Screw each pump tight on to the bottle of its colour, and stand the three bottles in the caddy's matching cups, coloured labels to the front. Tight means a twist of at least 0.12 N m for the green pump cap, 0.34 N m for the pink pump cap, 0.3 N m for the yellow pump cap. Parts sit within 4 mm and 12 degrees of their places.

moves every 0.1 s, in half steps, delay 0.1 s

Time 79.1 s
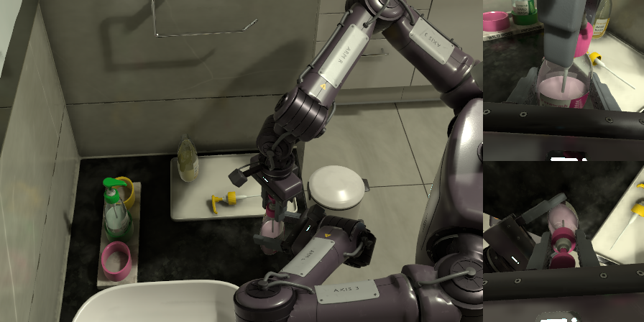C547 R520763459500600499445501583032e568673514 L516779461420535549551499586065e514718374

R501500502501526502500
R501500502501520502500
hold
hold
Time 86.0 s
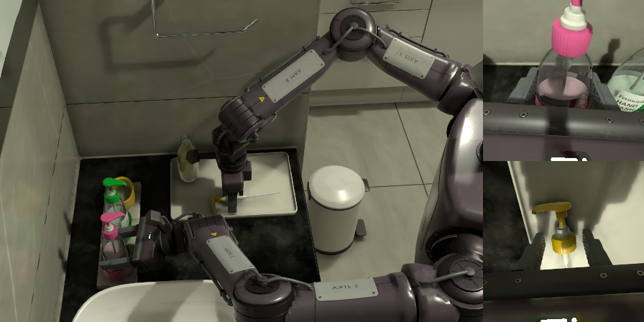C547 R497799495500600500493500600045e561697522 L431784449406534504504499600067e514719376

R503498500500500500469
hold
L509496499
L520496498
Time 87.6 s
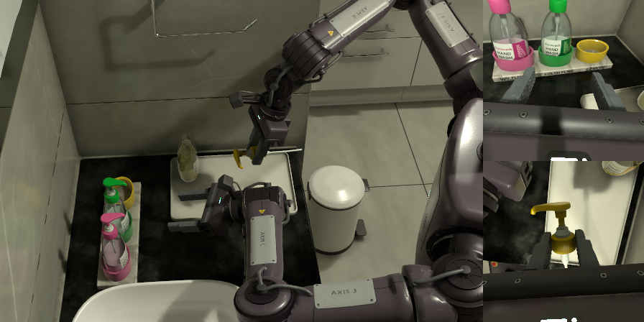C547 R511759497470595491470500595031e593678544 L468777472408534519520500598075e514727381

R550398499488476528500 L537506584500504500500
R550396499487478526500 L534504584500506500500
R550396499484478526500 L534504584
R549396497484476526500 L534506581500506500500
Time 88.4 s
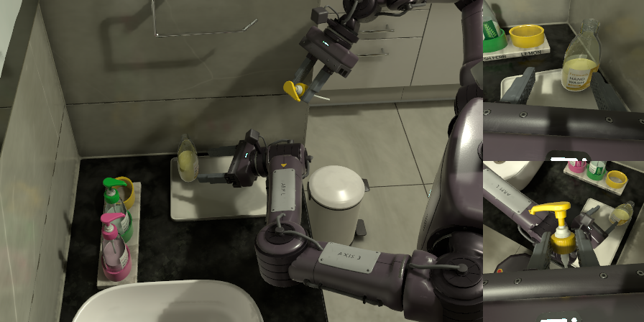C547 R533714498444571457439500579031e634694559 L482781509409534524526500597075e523733413

R511472495495494506500 L509500516
R504488495 L502498503
hold
hold
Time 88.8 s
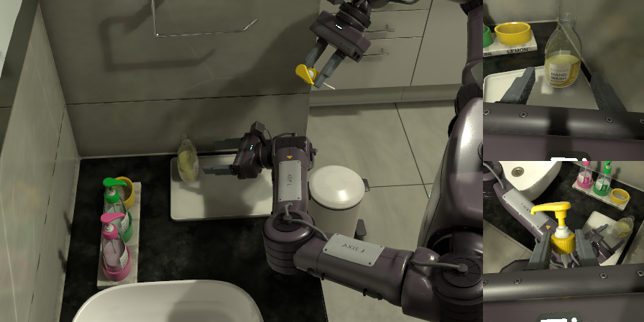C547 R536707497443566451435500576031e637697559 L484781515410534526527500596075e526733418

hold
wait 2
R501500494 L499498496
hold
R501500494
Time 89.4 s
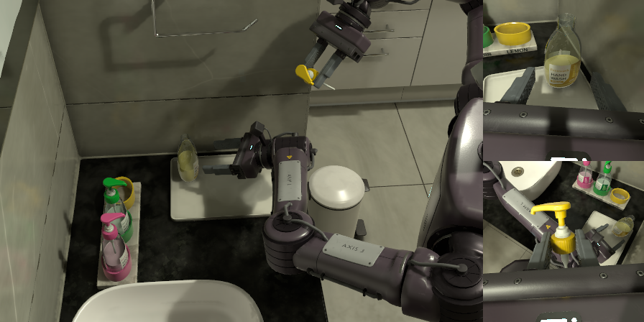C547 R536707497443566451435500576031e637697559 L484781515410534526527500596075e526733418

hold
hold
L494502499500500500507
L482506503
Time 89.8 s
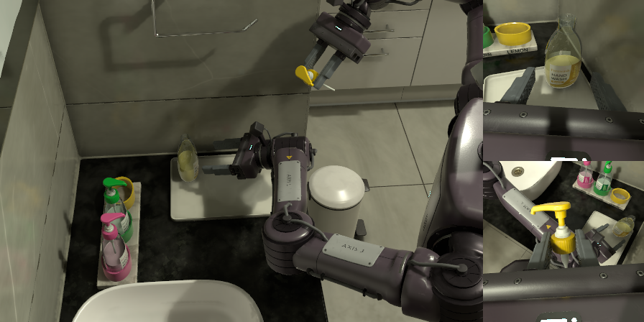C547 R536707497443566451435500576031e637697559 L484781515410534526527500596075e526733418

L467510506
L455514509
L452516512
L455514509500498500500
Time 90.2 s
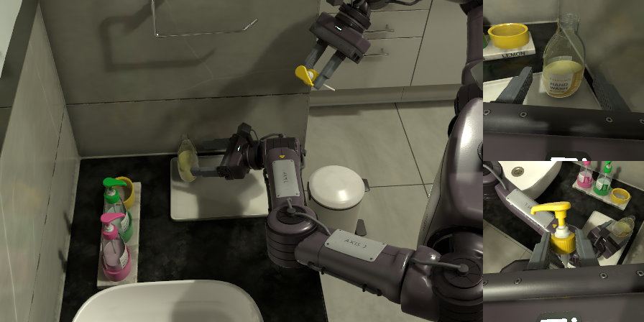C547 R536708497443566451435500576031e637697559 L476784517410534525527500596082e527732420

L460510509
L466508507
L476504504
L486502500
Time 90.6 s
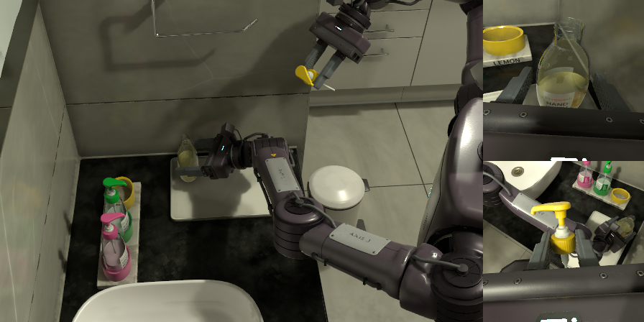C547 R536707497443566451435500576031e637697559 L467787519409534524526500597082e530732425

hold
L500498497
hold
hold
L502498496500500500460
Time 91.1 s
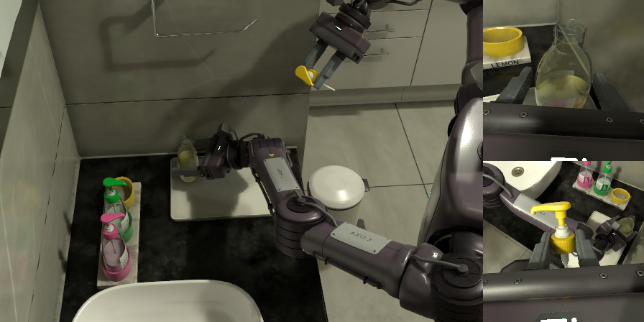C547 R536707497443566451435500576031e637697559 L466788520409534525526500596082e531732426

L502498496500500500460
L500496497502500499460
L500496497503500500460
L502498496501500502460
L502498496500500500490
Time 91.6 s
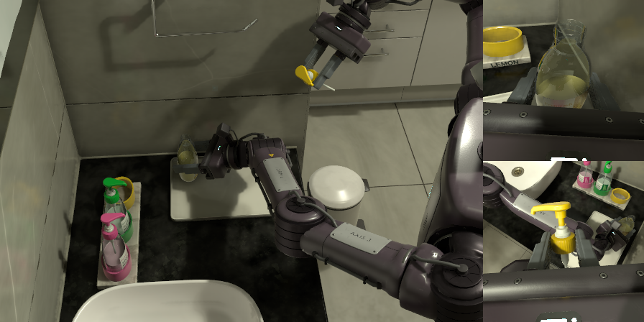C547 R536707497443566451435500576031e637697559 L466787520409534525526500596063e531732425

L503498498500500500490
L502498496500500500490
hold
L505492494
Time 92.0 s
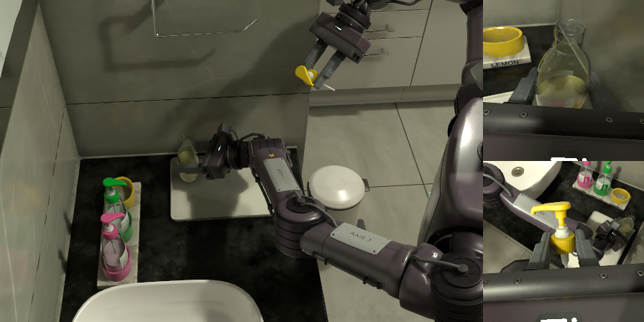C547 R536707497443566451435500576031e637697559 L466787520409534525526500596062e531732425

L511486488
L522474475
L531466461500502500500
L545466449500504500500
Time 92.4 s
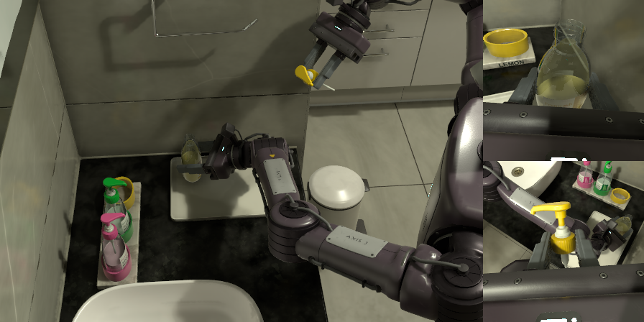C547 R536708497443566451435500576031e637697559 L469784516410534525527500596062e528730422

L556472437500504500500
L566482427500506500500
R502500496 L573490420500510500500
R498504487496496505500 L578494416501510502500
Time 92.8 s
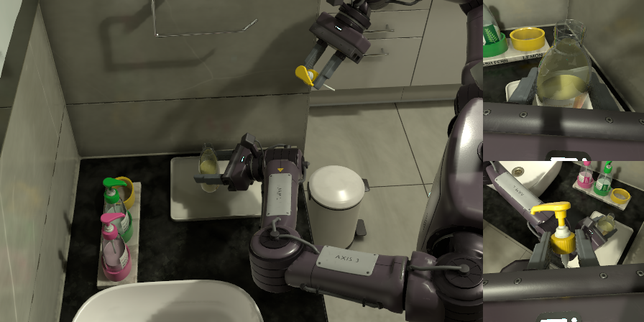C547 R536707497443566451435500576031e637697559 L482779502411535530532500595062e520730407

R492510471492490510500 L578494416501510502500
R486522449484484516500 L578494419500510500500
R480532429476478524500 L577494417500510500500
R477536414469472529500 L578494416500510500500
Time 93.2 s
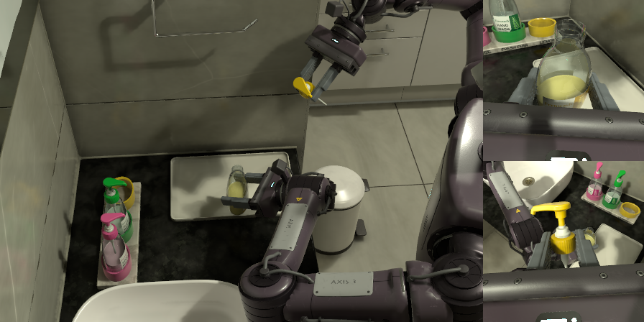C547 R533711489442556440428500570031e638700560 L499778485414534537540499592062e516731389

R478538408465468530500 L577494417500510500500
R478536408461468527500 L573494423500510500500
R478534413459470526500e433494505 L566496430500508500500
R482526422458470524500e412490503 L548496447500506500500
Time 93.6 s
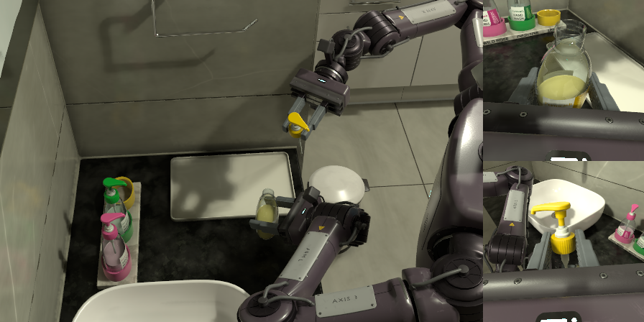C547 R527720470451525417414500551031e634705561 L515776468417534544547499588062e515731376

R486518431460470520500 L530498467
R493512451469478515500 L516500484
R497506471480486509500
R502500486491494504500
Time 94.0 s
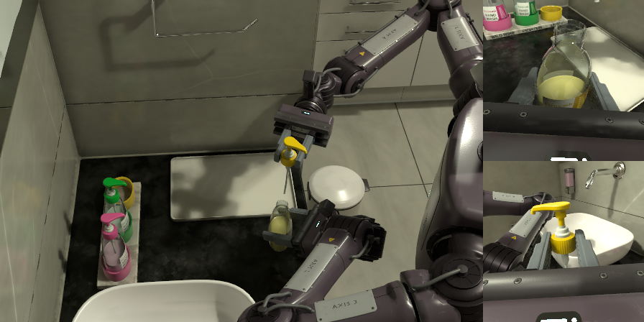C547 R524724457466496406406499534031e616705561 L520776462418534546549499587062e516731371

hold
R503498498500500500500
hold
hold
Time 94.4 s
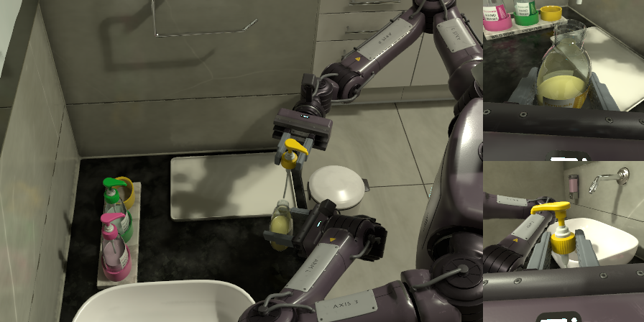C547 R525723456468493406405499533031e612706561 L520776462418534546549499587062e516731371

R500506497
R500516497
R499530496
R499542496
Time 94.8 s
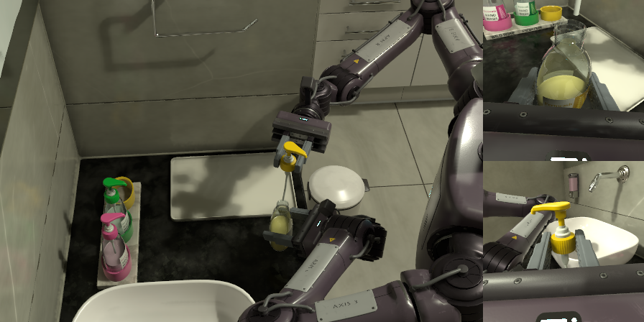C547 R524726456468493406405499533031e612707561 L520776462418534546549499587062e516731371

R499556496502500499500e475508496
R498566497506500498500e472508495
R498568497512500496500e482518498
R498568497515500494500e489520498
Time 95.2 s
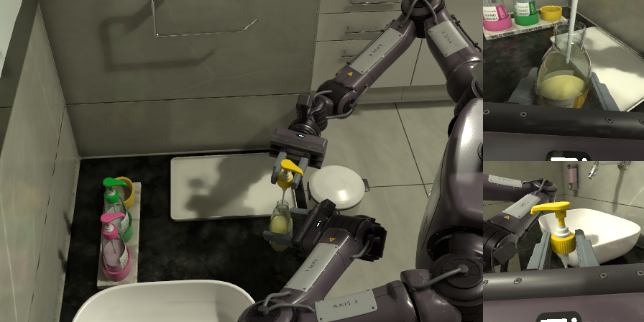C547 R523739456468497405405499532031e608709560 L520776462418534546549499587062e516731371

R499558496520500493500e488500496
R501548494524500493500
R501532494520500493500
R501520494514500495500
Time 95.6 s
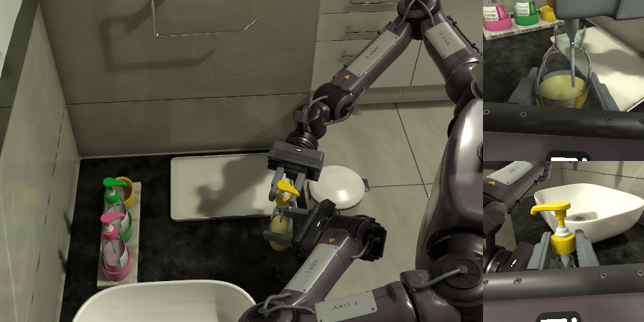C547 R523751455468512406405499532031e606710559 L520776462418534546549499587062e516731371

R500508497
hold
hold
hold
R503502498
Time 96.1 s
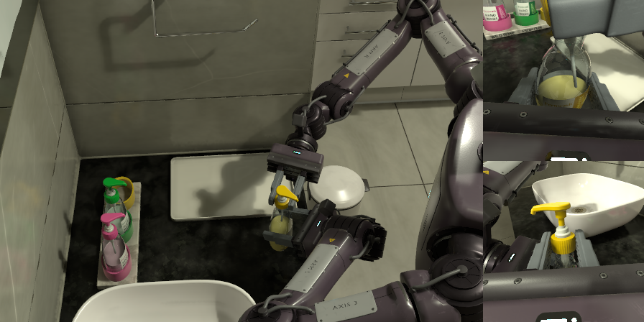C547 R523753455468517407405499532031e605708559 L520776462418534546549499587062e516731371

R503506498500502500500
R502506499e501514502
R503502500e504516502
R503500505e504512502
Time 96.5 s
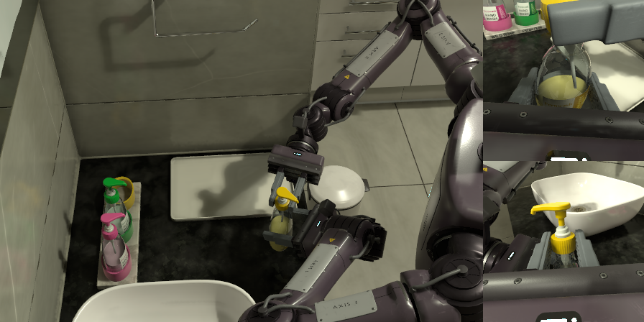C547 R523754455467516407406499533031e605710559 L520776462418534546549499587062e516731371

R503500505e503502500
R503500505e500500500
R503500505500500500500
R503500505496500501500
